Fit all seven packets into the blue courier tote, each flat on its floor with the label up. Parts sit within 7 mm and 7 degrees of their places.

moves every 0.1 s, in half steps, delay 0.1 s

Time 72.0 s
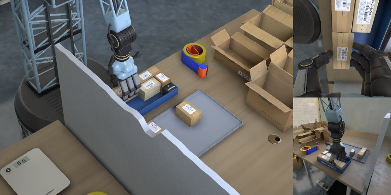C546 R484847589500600499566500425054t500460675i530538678m500538678r470538678e452672627

hold
hold
R498502501t500507499i500496500m500496500r500496500
Rt500502500i500499500m500499500r500499500
R498502501t500499500i500501500m500501500r500501500
hold
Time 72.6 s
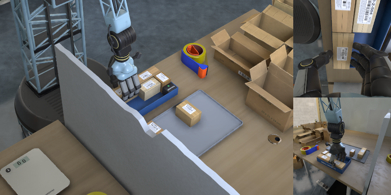C546 R483848589500600499566499425055t500460676i530538678m500538678r470539678e452673627

Rt500499500i500501500m500501500r500501500
R500498500t500499500
R500486500t500496500i500503500m500503500r500503500
R500472500t500495500i500505500m500505500r500505500
R503456498500498500500t500496500i500504500m500504500r500504500
R514450496500492500500r500502500
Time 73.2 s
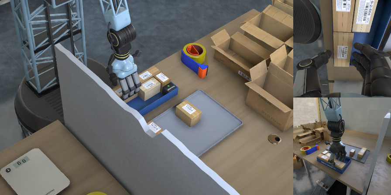C546 R483844589499600499566500425064t500456676i530543678m500543678r470543678e451671628

R539464487500476500500
R564484478500458500500t500499500
R590498466502440499500e507532467
R605500461502428499500e511544457
R615500457500424500500e516552454
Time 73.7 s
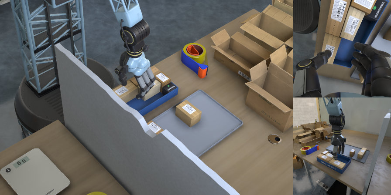C546 R499838584500600499588500452066t500454676i530544678m500544678r470544678e450671628

R619500459500422500500e521558455
R619500459499422498500
R618500458501422497500
R618500458501424497500
R616504459499426498500
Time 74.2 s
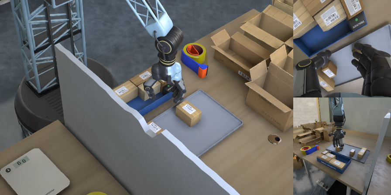C546 R529838573500600500598500521067t500454676i530544678m500544678r470544678e456686616

R606510465499432498500
R589516471499442498500
R558516479499460498500
R531512489498480497500
R509504496498492497500
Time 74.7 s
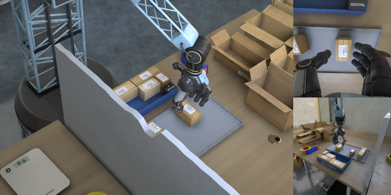C546 R552841566499600500575500566067t500454676i530544678m500544678r470544678e466706609

R502500499499498498500
hold
hold
R501516502
R501530502
R501534502498500501500
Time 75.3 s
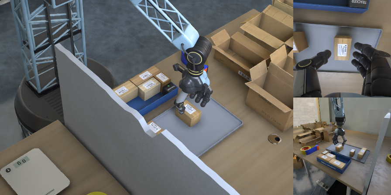C546 R552842566500600500574500567067t500454676i530544678m500544678r470544678e466707608

R500524500
R498512501
hold
R500500500
hold
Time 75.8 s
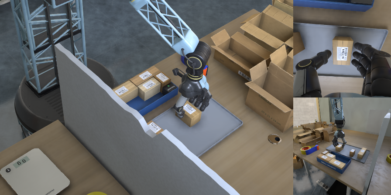C546 R552847566500600499574501567067t500454676i530544678m500544678r470544678e468710608

Rt500502500i500498500m500498500r500498500
Rt500505500i500495500m500495500r500495500
R500502500
Rt500505500i500495500m500495500r500495500
Rt500505500i500495500m500495500r500495500
Rt500502500i500499500m500498500r500499500
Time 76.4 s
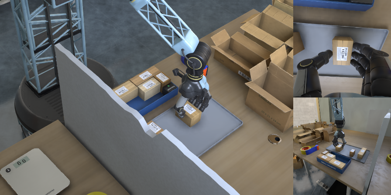C546 R553848566500600499574501567057t500459676i530539678m500539678r470539678e468710608

Rt500506499i500498499m500497499r500498499
Rt500510498i500496499m500496499r500496499
R498498501
R489486502t500510498i500495499m500494499r500495499
R477470501i500494499
R447440503
R418422505e424420508
R393422504500502500500
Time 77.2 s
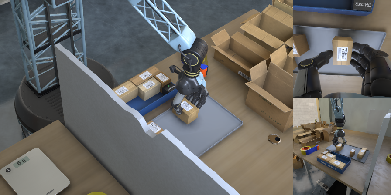C546 R547842566500600499574501567055t500460675i530538678m500538678r470538677e464704609

R382444505
R379472509
R377490508
R376498506503502501500
R378500507
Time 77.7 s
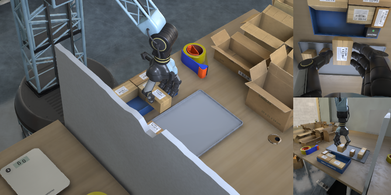C546 R518830568500600498575501566054t500460675i530538678m500538678r470538677e442685612

R391506508501502502500
R409512506
R440514503
R468510502
R488504500
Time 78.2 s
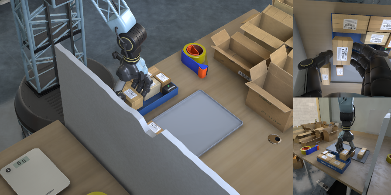C546 R492832569500600499576501566054t500460675i530538678m500538678r470538677e427678615

hold
hold
hold
R500506500
R498510501
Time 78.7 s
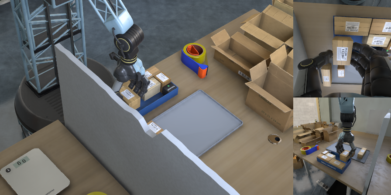C546 R491833569500600499576501566054t500460675i530538678m500538678r470538677e426678614

R498512501
R498512501
R498514504
R496520505
R497536502
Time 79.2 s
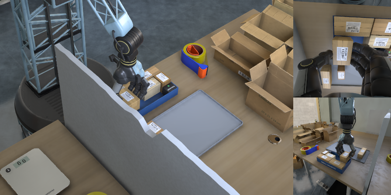C546 R490836569500600499576501565054t500460675i530538678m500538678r470538677e427679613

R498552497e513534475
R500550496e511534476
R498534497e509524485
R499514498e506510494
Re503502498
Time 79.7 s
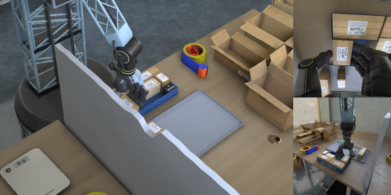C546 R490847569500600499576501566054t500460675i530538678m500538678r470538677e430686608

hold
hold
R499502503t500507499i500496500m500496500r500496500
Rt500502500i500499500m500499500r500499500
R498502501t500499500i500501500m500501500r500501500
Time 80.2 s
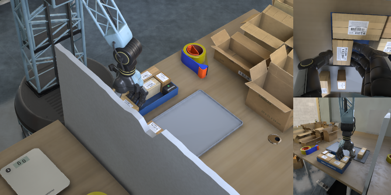C546 R490848569500600499576501566055t500460676i530538678m500538678r470538678e430686608

hold
Rt500499500i500501500m500501500r500501500
R500498500t500499500i500501500m500501500r500501500
R500486500t500497500i500503500m500503500r500503500
R501470497t500496500i500504500m500504500r500504500
R506456484i500503500r500503500
R514452467
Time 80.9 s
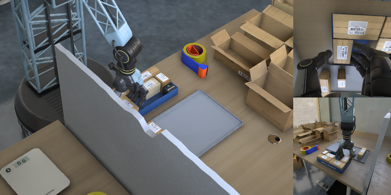C546 R490845569500600499576501566061t500457676i530541678m500541678r470542678e429684609

R528466437
R538486411502502499500
R545500393
R546502387502500499500e513576454
R546500387501500497500
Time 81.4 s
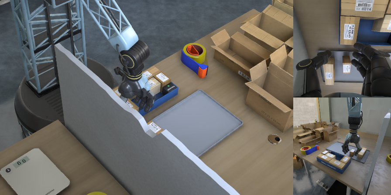C546 R497838551500600500576500565065t500455676i530543678m500543678r470543678e429691605

R546500387
R546502390499502498500
R545502393499502498500
R540508400
R535512411499500498500
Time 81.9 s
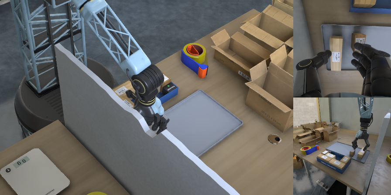C546 R509838522501600502577498564065t500455676i530543678m500543678r470543678e437714595

R528514439
R516510466
R506504487
R501500494
hold
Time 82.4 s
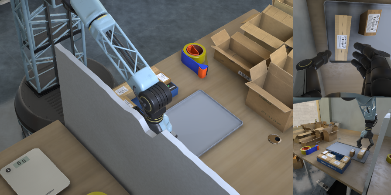C546 R514840508502600502577497564065t500455676i530543678m500543678r470543678e446730591

hold
R500516500t500501500i500499500m500499500r500499500
R498534501t500504500i500496500m500496500r500496500
R498540501t500503500i500498500m500498500r500499500
R500528500t500501500i500499500
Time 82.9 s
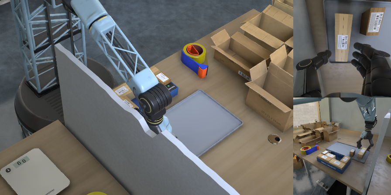C546 R514844508502600502577498564064t500456676i530542678m500542678r470542678e446731591

R500512500t500501500i500499500m500499500r500500501
R501506502t500505499i500497499m500497499r500497500
Rt500501500i500499500m500498500r500499500
Rt500502500i500499500r500499500
Ri500499500m500499500r500498500
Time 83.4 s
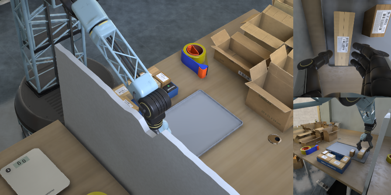C546 R514848508502600502577498564057t500459675i530539678m500539678r470540678e446734591

Rt500504500i500495500m500495500r500495500
R500500500t500504500
Rt500504500i500496500m500495500r500495500
Rt500504500i500496500m500495500r500495500
R500500500t500504500i500496500m500496500r500495500
Rt500501500i500500501m500499500r500499500
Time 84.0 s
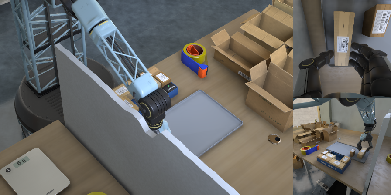C546 R514848508502600502577498564047t500463676i530534678m500534678r470534678e446734591

Rt500505499i500499500m500498499r500499499
Rt500509498i500497499m500497499r500497499
R500498500i500496499m500496499r500496499
R500492500t500510498i500495499m500494499r500495499
R499468503500502500500r500494499
R498440508500506500500e485456507
R497418528500518500500e475426513
R493418552501532502500r500495499
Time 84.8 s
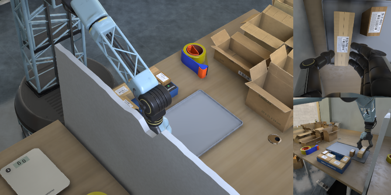C546 R514842509502600501578498563044t500465676i530533678m500533678r470533678e445729591

R493438581503550501500
R491464604506564501500
R486488616506574501500
R488496617506576501500
R487498625507578500500
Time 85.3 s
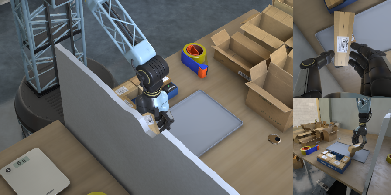C546 R512829530503600501598497520044t500465676i530533678m500533678r470533678e440702601

R487498625507578500500
R486498626507580500500
R489500626506578498500
R488500615506572498500
R490502599506562498500
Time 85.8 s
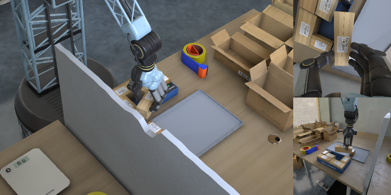C546 R509829562506600502587496451044t500465676i530533678m500533678r470533678e444679617

R494502568503544498500
R496502538502524499500
R498500516503510501500
hold
hold
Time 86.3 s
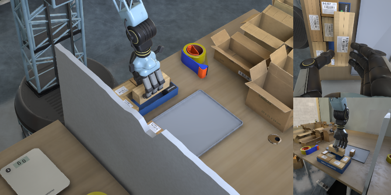C546 R507830578509600501565496424044t500465676i530533678m500533678r470533678e447671627

hold
R499506498502498499500
R500514496501498497500
R500518496501498497500
R499514498
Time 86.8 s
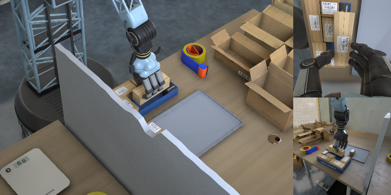C546 R507832578509600503565496424044t500465676i530533678m500533678r470533678e447672625

R496510498
R495508496
R495508496
R497508499
R497508502
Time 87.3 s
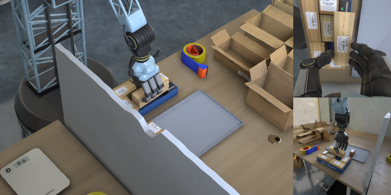C546 R507835577509600503566496425044t500465676i530533678m500533678r470533678e447674623

R494510506498500501500
R499514510494500506500
R506520510489500512500
R508534505
R507546500496500505500
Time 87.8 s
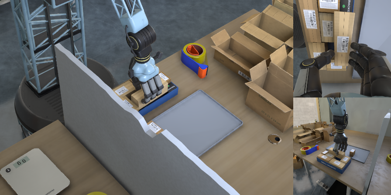C546 R507838578506600499566495425044t500465676i530533678m500533678r470533678e453675625

R501544497
R503530501
R503512501
hold
hold
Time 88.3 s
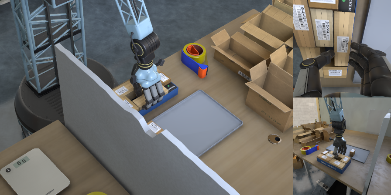C546 R508847578503600497566496425044t500465676i530533678m500533678r470533678e460681623

hold
R500500500t500507498i500496499m500496499r500496499
R500502500t500502500i500499500m500499500r500499500
Rt500499500i500501500m500501500r500501500
hold
Rt500499500i500501500m500501500r500501500
R500498500t500499500i500501500m500501500r500501500
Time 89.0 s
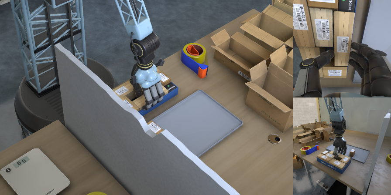C546 R508847578503600497566496425047t500464676i530534678m500534678r470534678e460681623

R500486500t500497500i500503500m500503500r500503500e491492501
R499472498500498500500t500496500i500504500m500504500r500504500e484484505
R501456490500488500500r500503500e475478506
R504452481500474500500r500502500e467482500
R509464459500452500500e460502478
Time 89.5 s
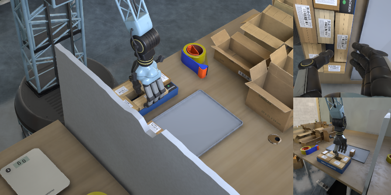C546 R508841577504600497570496429054t500460676i530538678m500538678r470537678e457678624

R513486442500434500500e457528456
R515500431500422500500e456546443
R516500428500416500500e455552441
R517498427500412500500e458556442
R517500427499412498500e462560444
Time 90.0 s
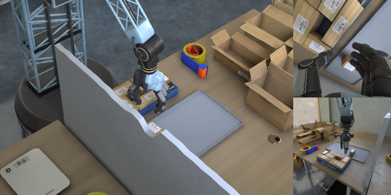C546 R511838561504600500599496486055t500460676i530538678m500538678r470538678e446684614

R517502427499416498500e465562449
R517502430499418498500e472564454
R515506435499424498500e481564460
R515512445497434499500e487560465
R509512463497454499500e490542478
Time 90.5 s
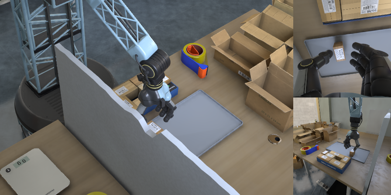C546 R516839543503600502582496556055t500460676i530538678m500538678r470538678e438701600

R506508480499476498500e498522489
R503504493499490498500e501508497
hold
R500500500
hold
Rt500501500i500498500m500498500r500499500
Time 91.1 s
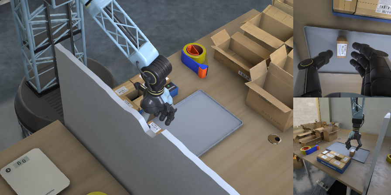C546 R517840539503600502572496570055t500460676i530538678m500538678r470538678e437708597

R500512500i500499500m500499500r500500501
R500526500501500502500t500503500i500498500m500498500r500498500
R500530500t500501500r500499500
R501524502t500503500i500497500m500497500r500496500
Rt500503500r500498500
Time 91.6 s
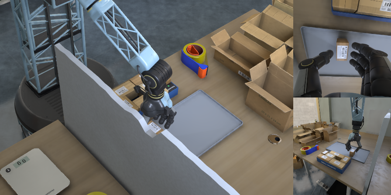C546 R517845539502600503572496570052t500461676i530537678m500536678r470537678e438711596

R498504501t500501500i500499500m500499500r500499500
Rt500501500i500499500m500499500r500499500
Rt500501500
Ri500498500m500498500r500498500
R500502500t500505500i500495500m500495500r500495500
R500504500i500495500m500495500r500495500
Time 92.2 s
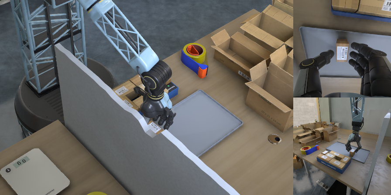C546 R517846540503600502572496570047t500463676i530534678m500534678r470534678e439711596

Rt500505500i500495500m500495500r500495500
Rt500505500i500495500m500495500r500495500
Rt500505500i500496500r500496500
Rt500502500i500499500m500499500r500499500
Rt500505498i500498499m500498499r500498499
R500498500500502500500t500509497i500496498m500496498r500496498
R499488506500506500500
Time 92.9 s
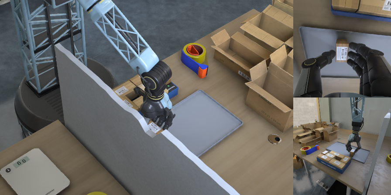C546 R517846540503600502572497570036t500469676i530528678m500528678r470528678e439712596

R494474513500512500500t500509498i500495499m500494499r500494499
R486444530500530500500
R479422549500550500500r500495499
R475422564500564500500m500495499
R470442572501572502500
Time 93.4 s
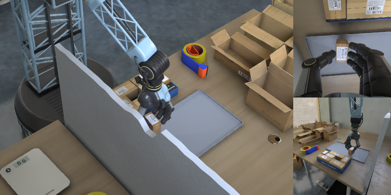C546 R514837545503600501585496553034t500470676i530527678m500527678r470527678e437699601

R467470574501576502500e504418557
R468486575501576502500
R469498577501576502500
R470500576501576502500
R469500574501576502500
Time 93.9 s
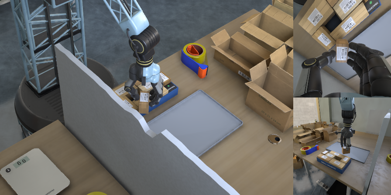C546 R506829564504600498599496488034t500470676i530527678m500527678r470527678e439678617

R468500573500576500500
R472504568500568500500
R477506560501558502500
R483508540501540502500
R491506520501522502500
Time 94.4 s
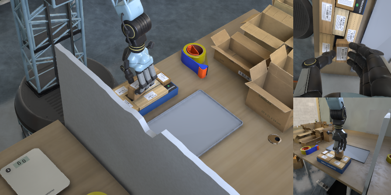C546 R499829582503600496573495431034t500470676i530527678m500527678r470527678e447666632

R497504507
R499500503
hold
hold
R501504497
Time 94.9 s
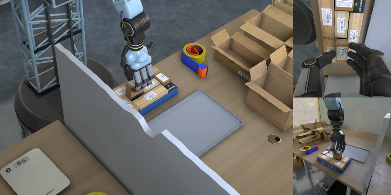C546 R497830585502600496566496425034t500470676i530527678m500527678r470527678e449666634

R501510497
R501516497501500497500
R502522499
R500536500
R500550500
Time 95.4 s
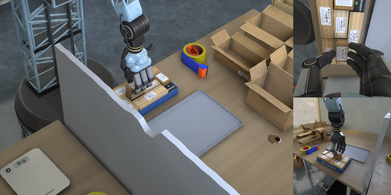C546 R497833584503600497566496425034t500470676i530527678m500527678r470527678e449668631

R500546500
R498532501
R500514500
hold
hold
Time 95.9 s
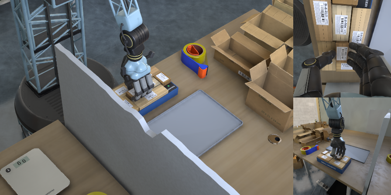C546 R498843585503600497566496425034t500470676i530527678m500527678r470527678e453673627

hold
R500502500t500505499i500498500m500498500r500498500
Rt500501500i500499500m500499500r500499500
R498502501t500499500i500501500m500501500r500501500
hold
Rt500499500i500501500m500501500r500501500
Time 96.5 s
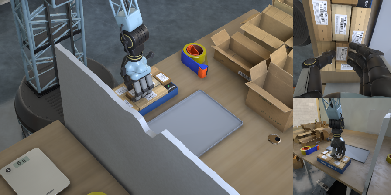C546 R498843584503600497566496425036t500468676i530528678m500528678r470528678e454674627

Rt500499500i500502500m500502500r500502500
R500494500t500495500i500505500m500505500r500506500
R500484500t500492500i500509500m500509500r500511500
R500458500t500489500i500511500m500511500r500513500
R501430502t500488500i500512500m500512500r500512500
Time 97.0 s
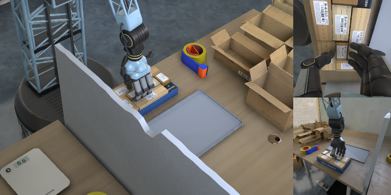C546 R497842585503600497566496425045t500464676i530533678m500533678r470533678e453673627

R507406507t500488500i500512500m500512500r500511500
R514396515t500487500i500512500m500512500r500511500e466444555
R529394531t500489500i500511500m500511500r500510500e473444562
R540400543501500502500e483450566
R546422549
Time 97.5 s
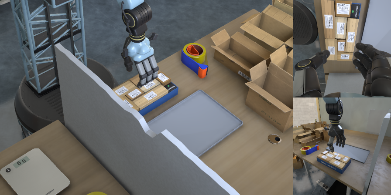C546 R501819588503600496566495425079t500448676i530550678m500550679r470551678e445659640

R543446544
R531472530
R517488515
hold
R501500502
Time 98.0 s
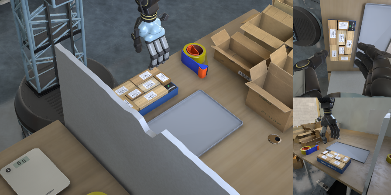C546 R509806597503600496566496425086t500444676i530554678m500554679r470554678e445653650

hold
R500500500
hold
hold
hold
